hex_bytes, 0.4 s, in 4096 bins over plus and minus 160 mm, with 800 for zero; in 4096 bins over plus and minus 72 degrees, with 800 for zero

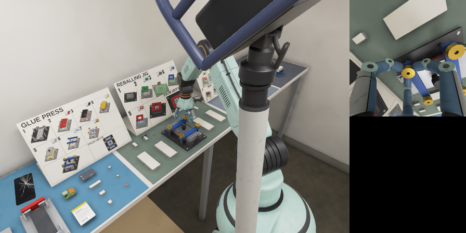R 47 788 1035, 0 100 0, -25 0 -97, 23, tips 0 -19 133, 18 10 133, -17 9 133. Base. Camera 839, -1 59 80, 100 1 0

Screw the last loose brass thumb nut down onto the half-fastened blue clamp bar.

80A8058058007FEDB8F4C80082F7D27A37CC7B285D7CC7B0800800800
